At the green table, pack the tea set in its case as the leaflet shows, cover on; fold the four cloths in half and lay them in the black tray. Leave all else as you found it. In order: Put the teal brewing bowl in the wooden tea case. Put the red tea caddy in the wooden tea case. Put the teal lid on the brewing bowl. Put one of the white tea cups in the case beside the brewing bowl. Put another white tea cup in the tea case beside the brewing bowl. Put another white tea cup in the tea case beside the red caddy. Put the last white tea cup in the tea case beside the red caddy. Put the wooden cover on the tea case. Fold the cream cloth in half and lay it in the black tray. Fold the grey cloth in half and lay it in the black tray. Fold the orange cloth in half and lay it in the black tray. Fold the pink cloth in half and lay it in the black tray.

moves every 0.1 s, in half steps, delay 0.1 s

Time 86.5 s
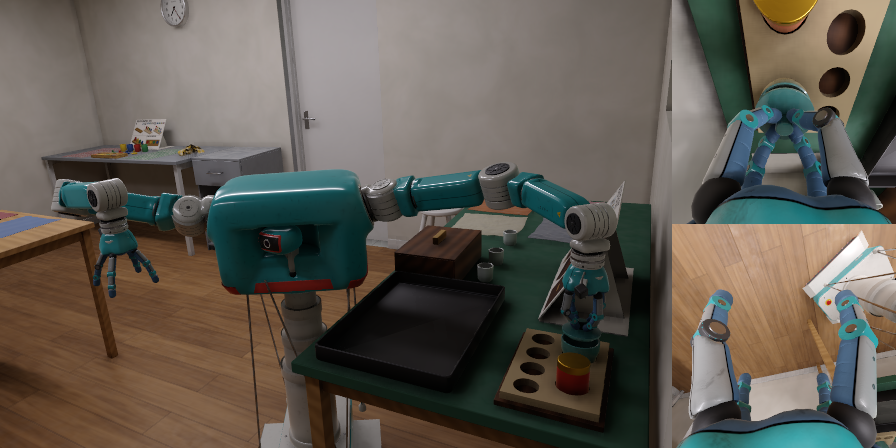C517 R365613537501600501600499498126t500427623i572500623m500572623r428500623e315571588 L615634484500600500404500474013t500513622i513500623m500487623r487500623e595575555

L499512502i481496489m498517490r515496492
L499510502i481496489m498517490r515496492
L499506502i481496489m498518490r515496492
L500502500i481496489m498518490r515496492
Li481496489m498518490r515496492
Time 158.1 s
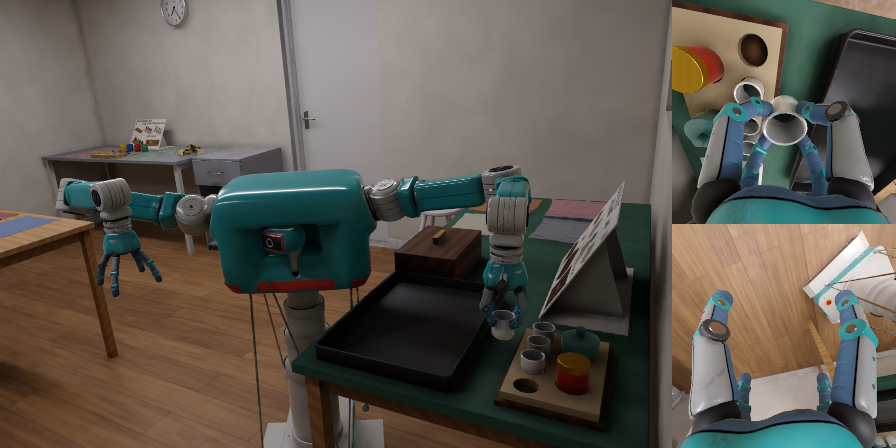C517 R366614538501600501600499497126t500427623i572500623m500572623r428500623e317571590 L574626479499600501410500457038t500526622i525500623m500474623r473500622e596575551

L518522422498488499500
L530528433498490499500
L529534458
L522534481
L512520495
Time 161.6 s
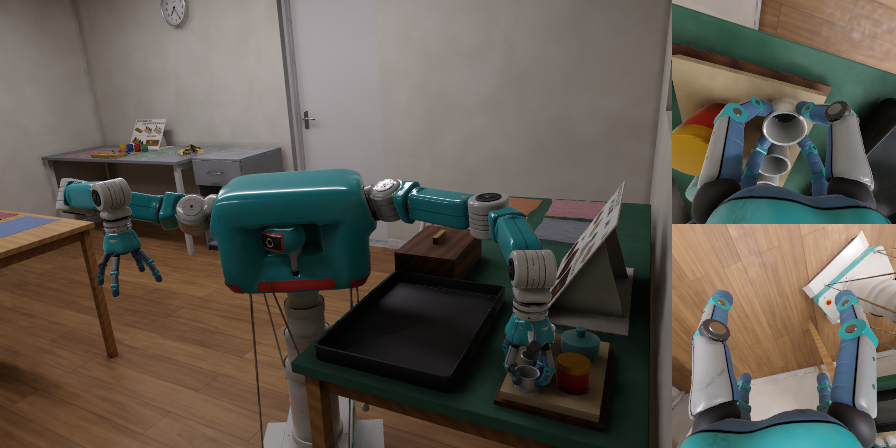C517 R366614538501600501600499497126t500427623i572500623m500572623r428500623e317571590 L580645462500600500413499450038t500526622i525500623m500474623r473500622e583587535

Li481499492r519499492
Lt500490496i485499494m500515494r515499494
Lt500497499i495500499m500505499r505500499
Lt500501500i501500500m500499500r499500500
Lt500502500i502500500m500498500r498500500
Lt500503500i503500500m500497500r497500500
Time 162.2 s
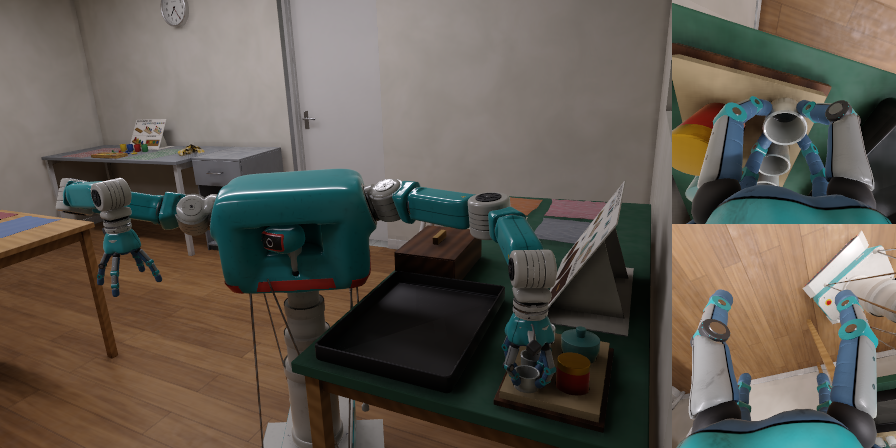C517 R366614538501600501600499497126t500427623i572500623m500572623r428500623e317571590 L580645462500600500413500450042t500528623i527500624m500473623r471500623e583587535

Lt500504500i504500500m500496500r496500500
L499498502t500505500i506500500m500494500r495500500
Lt500503500r497500500
hold
hold
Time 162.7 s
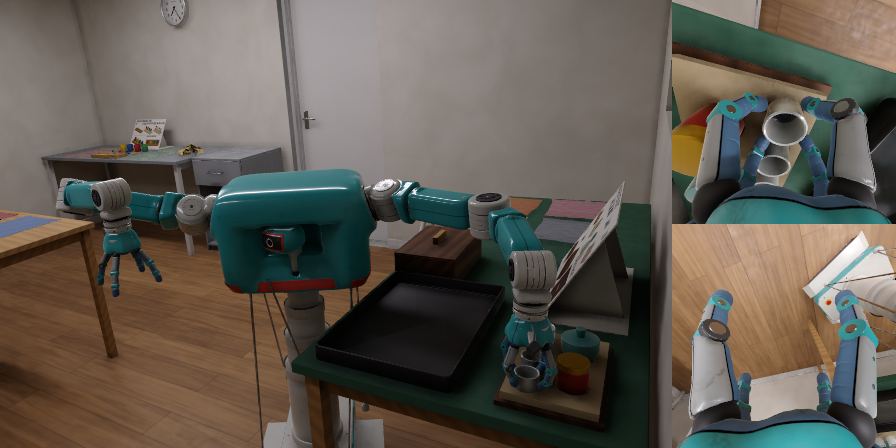C517 R366614538501600501600499497126t500427623i572500623m500572623r428500623e317571590 L580646462500600500413500450053t500533623i533500624m500467623r466500623e583588535

hold
hold
L499474502t500505501i504500500m500496500r496500501
L499450504
L493428511500504500500t500504500
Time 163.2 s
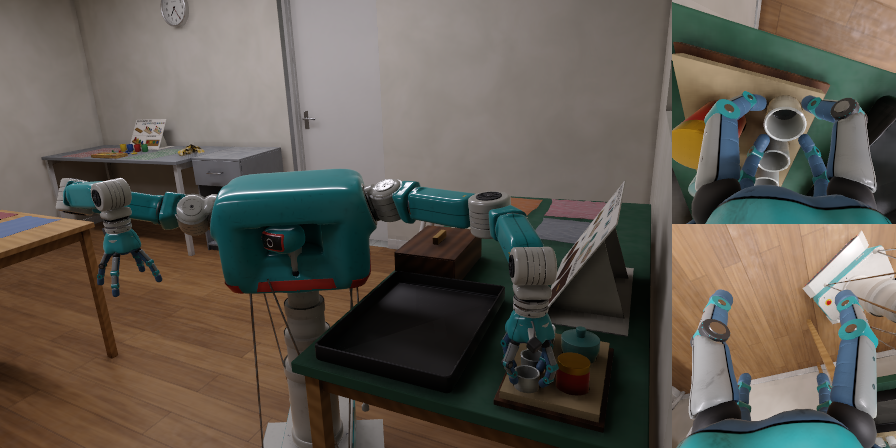C517 R366614538501600501600499497126t500427623i572500623m500572623r428500623e317571590 L580642462500600500413500450057t500535623i535500624m500465623r465500623e583587535

L486420523500508500500r498500500
L473430547500510500500e532458537
L462452569502514501500
L456468582502514501500
L454476583500514500500
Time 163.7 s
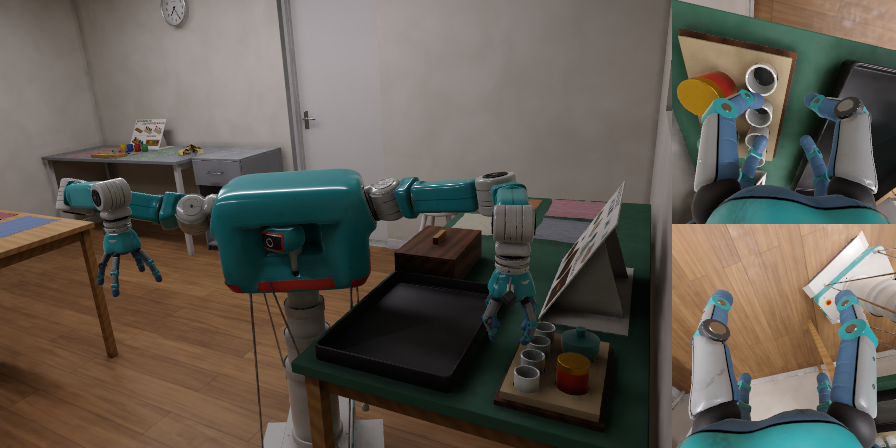C517 R366614538501600501600499497126t500427623i572500623m500572623r428500623e317571590 L573626473500600500409500458062t500538623i537500624m500463623r462500623e589577543

L454482583500512500500
L455486585502512501500
L457488586502512501500
L459490586502512501500
L459490586502512501500
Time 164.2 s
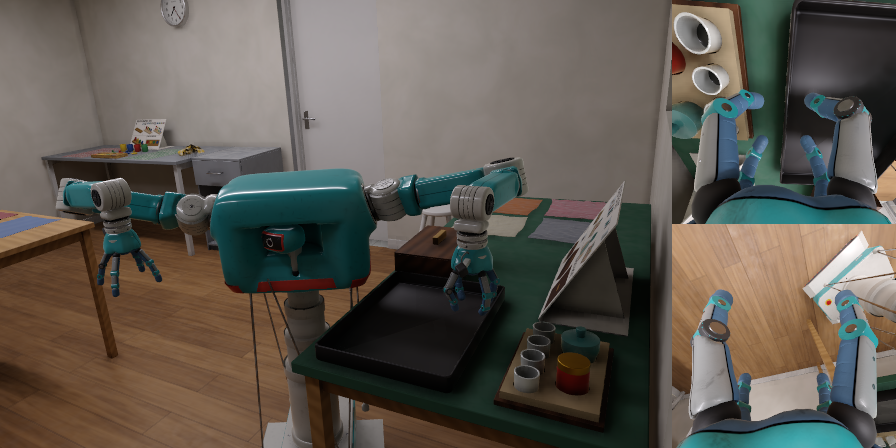C517 R366614538501600501600499497126t500427623i572500623m500572623r428500623e317571590 L560622499500600500404500470062t500538623i537500624m500463623r462500623e600571561

L459492588500512500500
L459494588499512502500
L461494587502510501500
L460494589502510501500
L463496586502510501500
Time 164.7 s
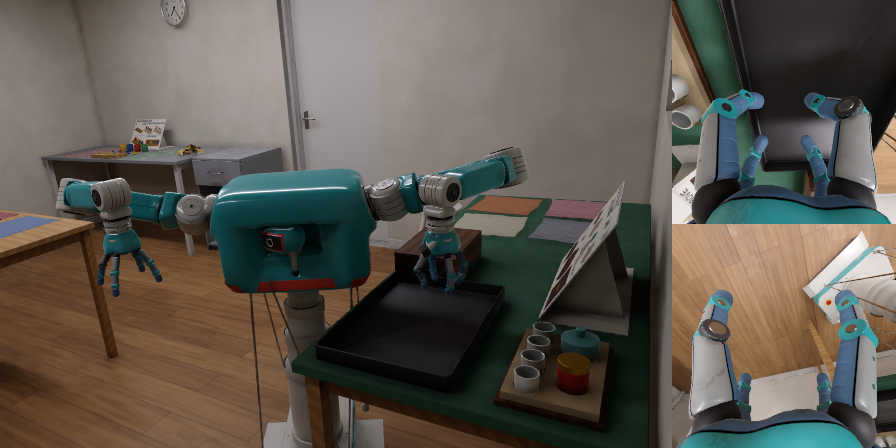C517 R366614538501600501600499497126t500427623i572500623m500572623r428500623e317571590 L549620523500600499402500481062t500538623i537500624m500463623r462500623e603567573

L471498571502508501500
L479498548500506500500
L489498526
hold
hold
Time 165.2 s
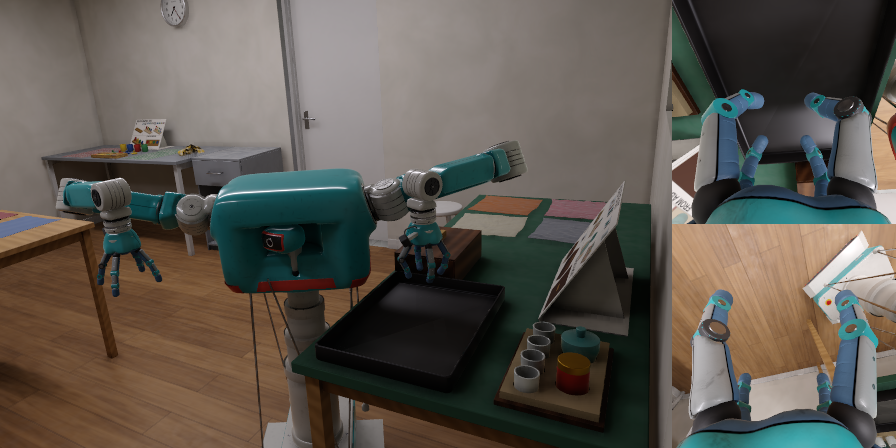C517 R366614538501600501600499497126t500427623i572500623m500572623r428500623e317571590 L544620535500600499401500485062t500538623i537500624m500463623r462500623e604565577

hold
hold
hold
B500500505
B500500514
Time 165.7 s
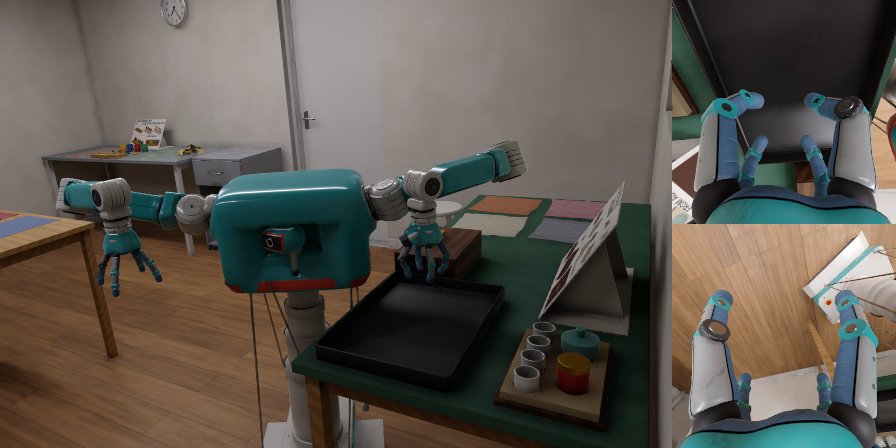C517 R366614538501600501600499497126t500427623i572500623m500572623r428500623e317570590 L545620535500600500401500485062t500538623i537500624m500463623r462500623e604565578

B499500525
L501496504 B499501534
R502498501 B499502542
B499503552
B498503561
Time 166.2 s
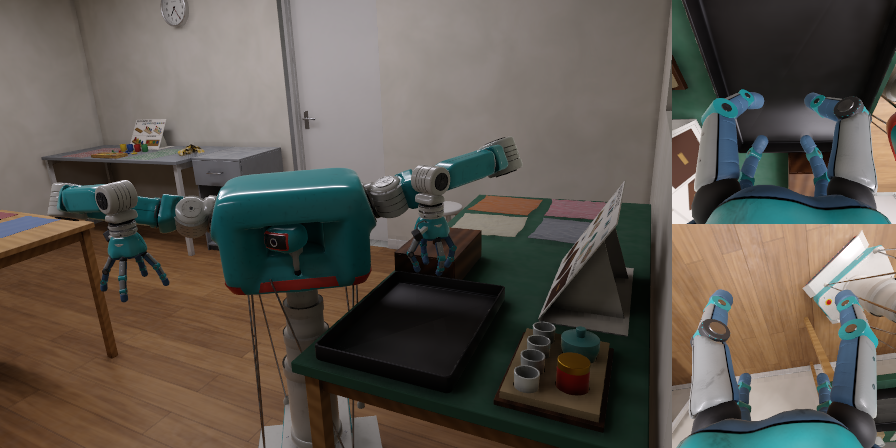C517 R376614526501600501599499511126t500427623i572500623m500572623r428500623e320571570 L553620547500600500404500472062t500538623i537500624m500463623r462500623e606565598

R500496500 L501498502 B498505566
B498507571
B499508577
B498509580
B498511579
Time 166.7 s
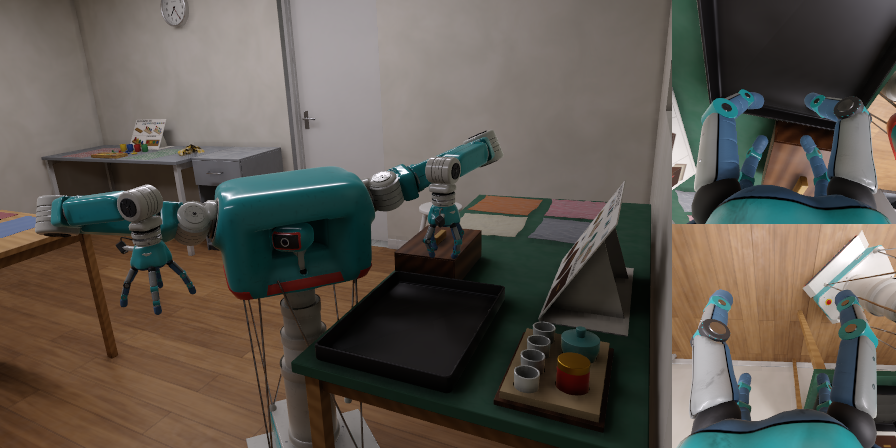C517 R399614507500600501593499536126t500427623i572500623m500572623r428500623e333571535 L564620574500600500415500448062t500538623i537500624m500463623r462500623e602565637

R500498500 B498513581
B498515580
L500498500 B498517576
R499498502 B498519570
B498522563
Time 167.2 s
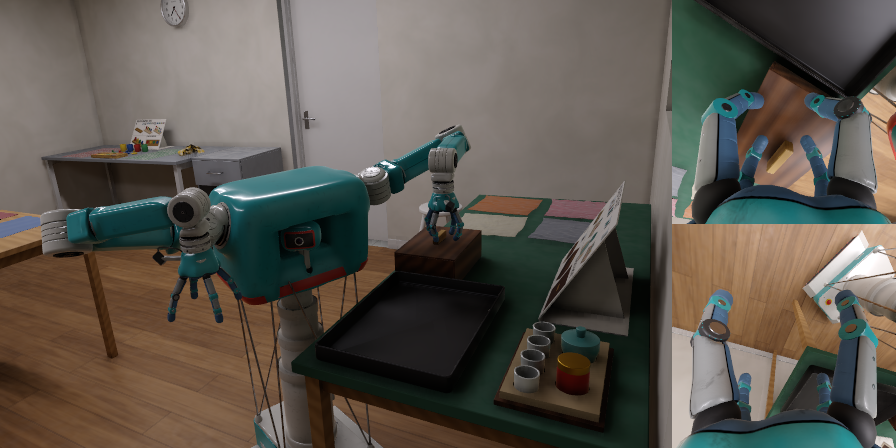C517 R428614494500600501580499560126t500427623i572500623m500572623r428500623e354572505 L569620602501600500432500427062t500538623i537500624m500463623r462500623e590565669

B497523558
B497525549
R498498499 B496527541
B496528535
B496529529
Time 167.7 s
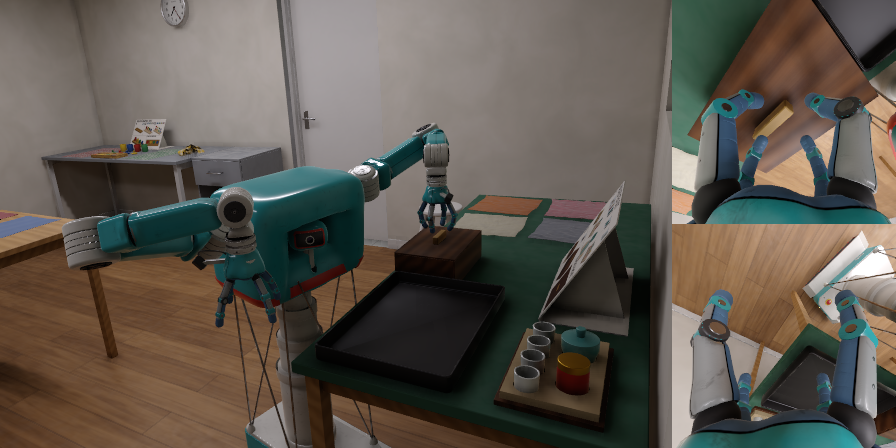C517 R450614488500600501567499574126t500427623i572500623m500572623r428500623e377571484 L568620622500600500447500415062t500538623i537500624m500463623r462500623e574565694

L500498500 B496531518
R500498500 B496532506
R495498503 L498496499
R495496503
hold
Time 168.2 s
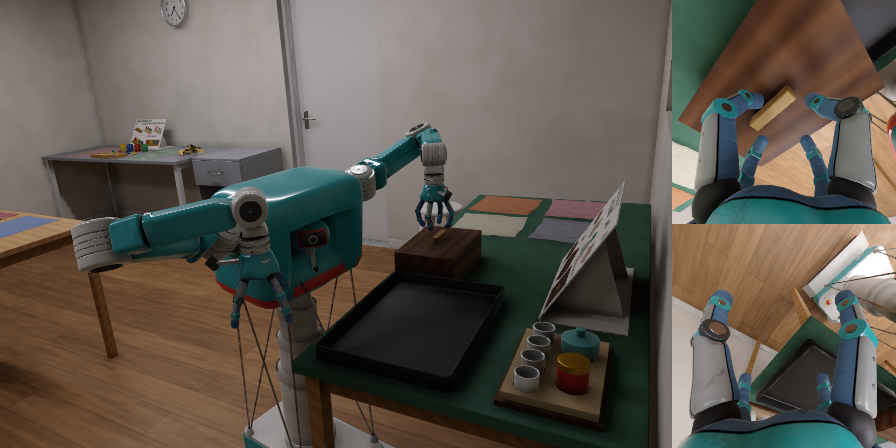C517 R455614488500600501564499577126t500427623i572500623m500572623r428500623e384571479 L567620626500600500451500413062t500538623i537500624m500463623r462500623e569565699

hold
hold
hold
L499500502t500507500i508500500m500492500r493500500 B500500500
L501502502t500516500i516500500m500484500r484500500
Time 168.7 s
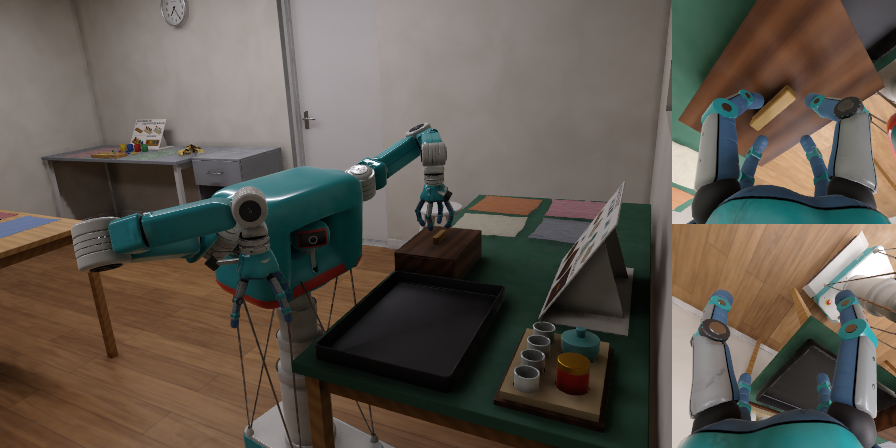C517 R456614487500600501564499577126t500427623i572500623m500572623r428500623e384571479 L567620626501600500451500413063t500538623i537500624m500462623r462500623e569565699

L506504502t500519500i520500500m500480500r480500500
R501496504 L500502515t500514500
R500494506 L500502516
L507506506
L508506502
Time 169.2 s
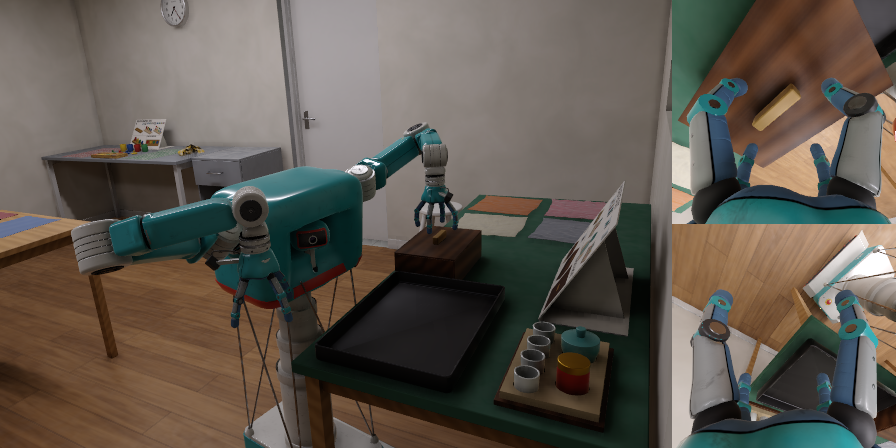C517 R456614487500600501564499577126t500427623i572500623m500572623r428500623e385572478 L569622628500600500451500413103t500559623i558500624m500442623r442500624e567565701

R498498501 L503504505
R495498503 L502502507500502500500
R496498501 L505504505
L507506504
L505504505
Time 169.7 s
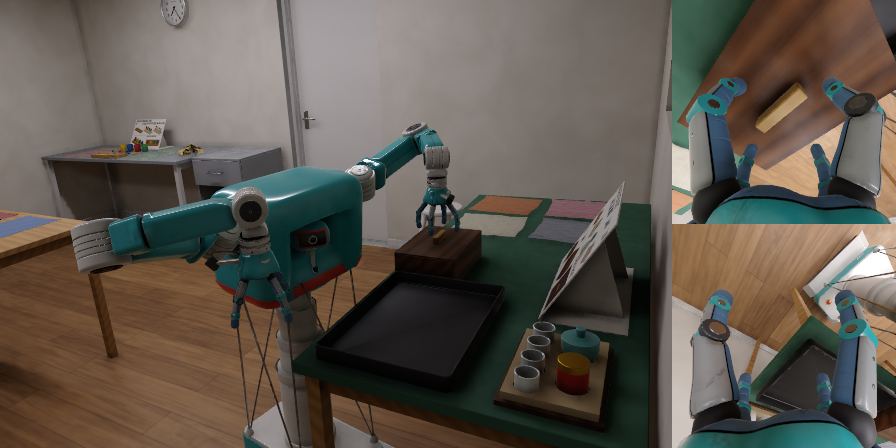C517 R456614487500600501563499577126t500427623i572500623m500572623r428500623e385571479 L570624629500600500451500413104t500559623i558500624m500442623r441500624e566565702

L503502505
hold
hold
L500498500
hold
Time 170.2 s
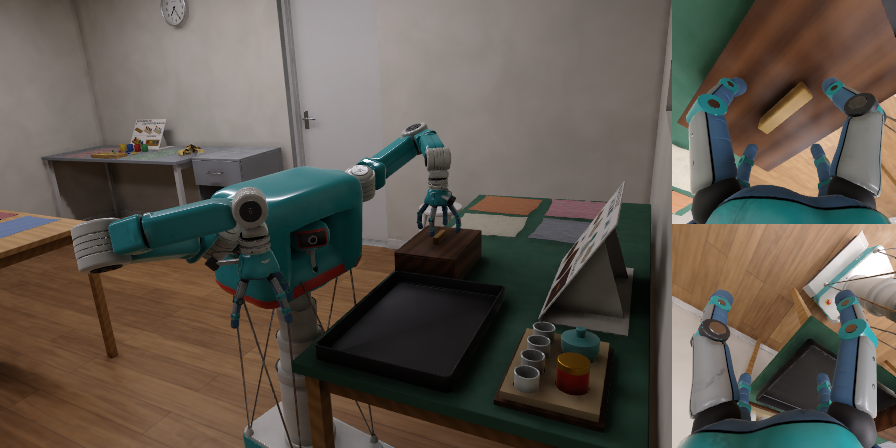C517 R456614487500600501563499577126t500427623i572500623m500572623r428500623e385571479 L570625630500600500451500413104t500559623i558500624m500442623r441500624e566565702

hold
hold
L501506498
L503514497500502500500
L502522499
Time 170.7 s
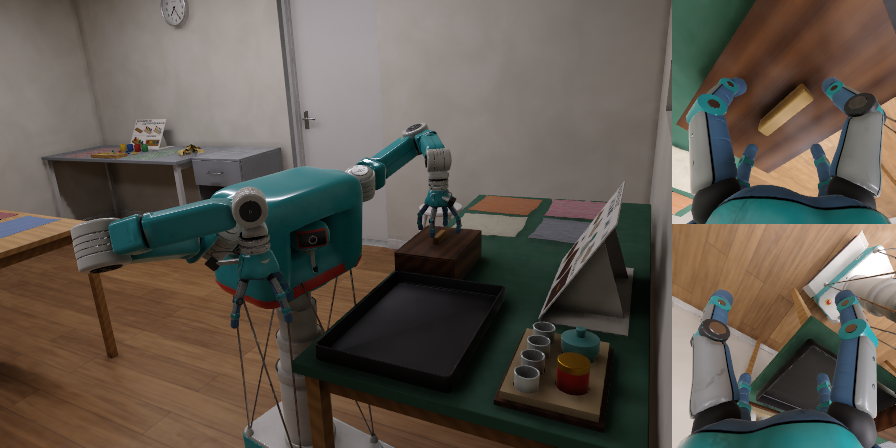C517 R456614487500600501563499577126t500427623i572500623m500572623r428500623e385571479 L571626629500600500450500413104t500559623i558500624m500442623r441500624e566565702

L500528500
L498524501
L498516501
L500508500
hold
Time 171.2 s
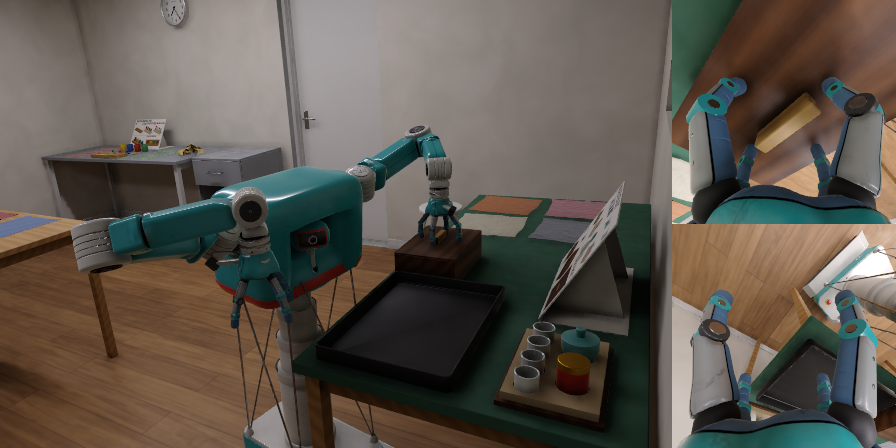C517 R456614487500600501563499577126t500427623i572500623m500572623r428500623e385571479 L571632629500600500450500413104t500559623i558500624m500442623r441500624e568567701

hold
hold
Lt500493500i497500500m500504500r504500500
hold
Li496500500m500504500
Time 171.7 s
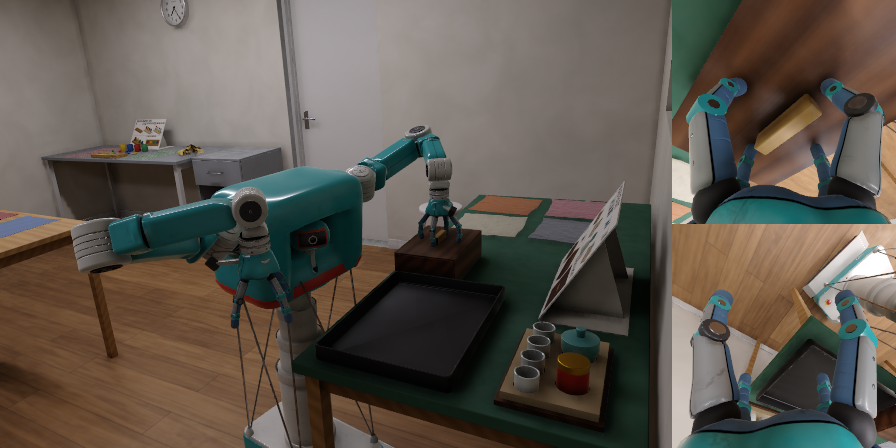C517 R456614487500600501563499577126t500427623i572500623m500572623r428500623e385571479 L571633629500600500450500413099t500555623i557500624m500443623r443500623e568567701

Li496500500m500505500r504500500
Lr504500500
Li496500500m500505500r504500500
Lt500498500i496500500m500505500r504500500
Li496500500m500505500r504500500
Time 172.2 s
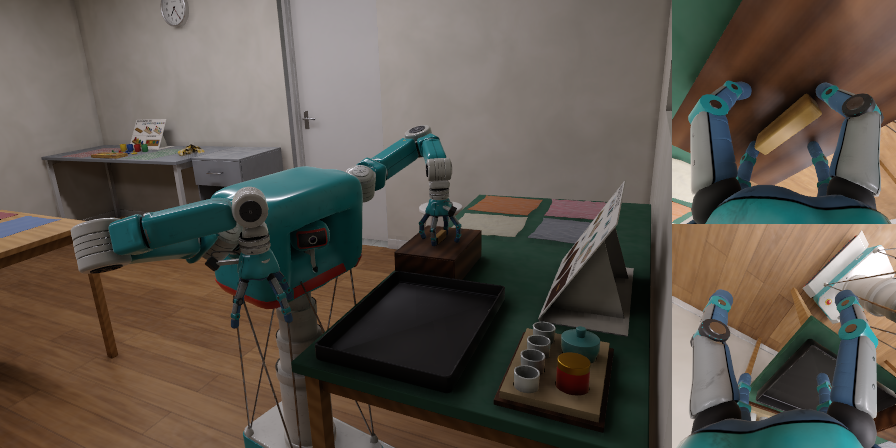C517 R456614487500600501563499577126t500427623i572500623m500572623r428500623e385571479 L571632629500600500450500413089t500552623i552500624m500450623r448500623e568567701

Lt500497500i496500500m500505500r504500500
Lt500497500i496500500m500505500r504500500
Lt500497500i496500500m500505500r504500500
Lt500497500i496500500m500501500r505500500
Lt500497500i495500500m500499500r505500500
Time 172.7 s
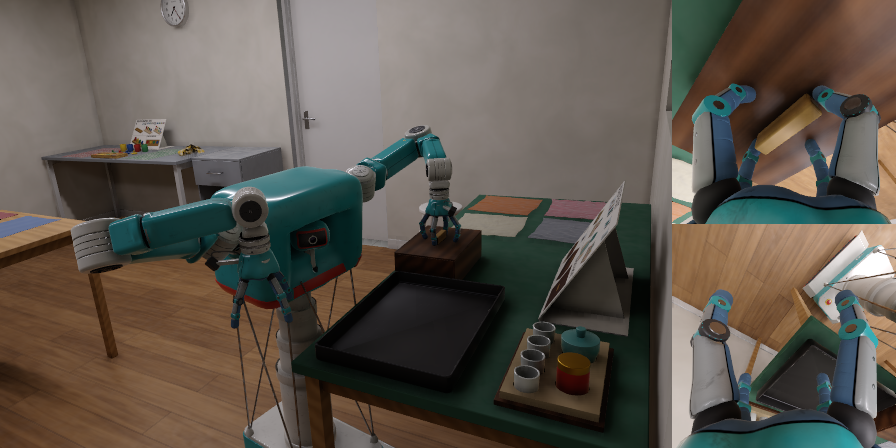C517 R456614487500600501563499577126t500427623i572500623m500572623r428500623e385571479 L571632629500600500450500413079t500548623i547500623m500455623r454500623e568567701

Lt500496500i495500500r505500500
Lt500501500i495500500r505500500
Lt500501500i495500500r505500500
Li495500500r505500500
Li495500500r505500500
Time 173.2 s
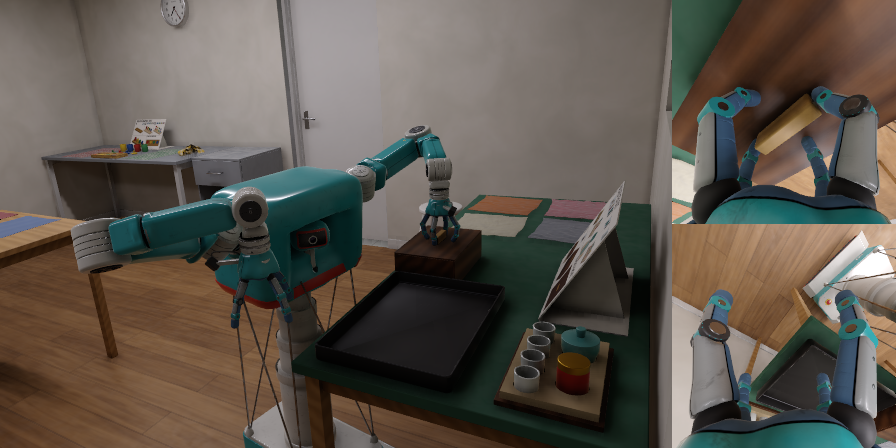C517 R456614487500600501563499577126t500427623i572500623m500572623r428500623e385571479 L571632629500600500450500413080t500547623i541500624m500454623r461500623e568567701

Li495500500r506500500
Li494500500r506500500
Li494500500r506500500
Li494500500r506500500
Li494500500r506500500
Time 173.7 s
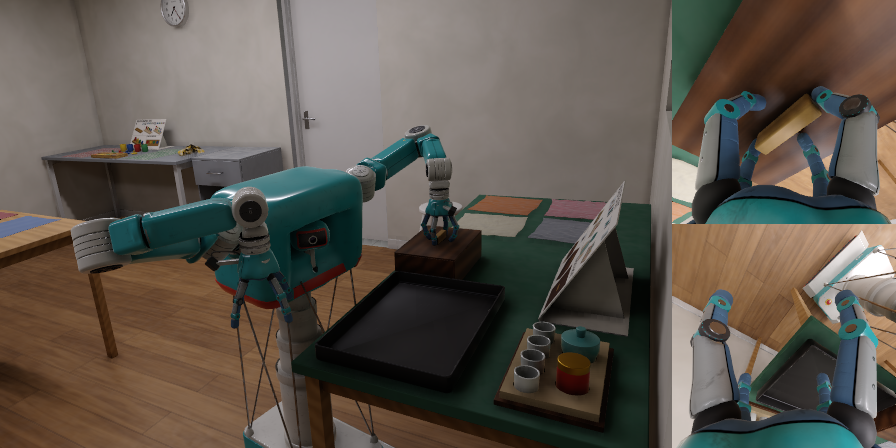C517 R456614487500600501563499577126t500427623i572500623m500572623r428500623e385571479 L571632629500600500450500413080t500547623i534500624m500454623r469500623e568567701

Li494500500r506500500
Li494500500r506500500
Li494500500r506500500
Li494500500r506500500
Li494500500r506500500
